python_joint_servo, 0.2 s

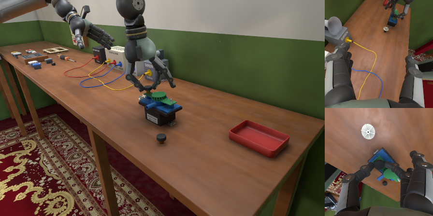R joints 130 6 -131 107 -50 24 -144, 509 -45 102, 10 -5 -99, 86 -50 11, 22, tips 0 -20 145, 23 78 145, 0 20 146, -23 79 144. L joints 20 81 -4 109 -69 37 148, 485 319 190, 24 -77 -59, -93 -37 9, 126, tips 0 76 145, 23 -74 147, 0 -74 147, -23 -74 147. Torso joints 612. Base. Camera 198 -604 335, 49 75 -44, 82 -56 -5
right.servo_j([2.269, 0.110, -2.279, 1.862, -0.866, 0.413, -2.521])
right.gripper.move(0.022)
right.move_thumb(0.000, -0.020, 0.145)
right.move_index(0.023, 0.078, 0.145)
right.move_middle(0.000, 0.020, 0.146)
right.move_ring(-0.023, 0.079, 0.144)
left.servo_j([0.349, 1.418, -0.077, 1.895, -1.200, 0.641, 2.575])
left.gripper.move(0.126)
left.move_thumb(0.000, 0.076, 0.145)
left.move_index(0.023, -0.074, 0.147)
left.move_middle(0.000, -0.074, 0.147)
left.move_ring(-0.023, -0.074, 0.147)
torso.move(0.612)
base.move(0.000, 0.000, 0.000)

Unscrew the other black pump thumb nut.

right.servo_j([2.245, 0.117, -2.247, 1.837, -0.920, 0.427, -2.319])
right.gripper.move(0.023)
right.move_thumb(0.000, -0.021, 0.145)
right.move_middle(0.000, 0.019, 0.146)
left.servo_j([0.350, 1.418, -0.079, 1.895, -1.200, 0.641, 2.576])
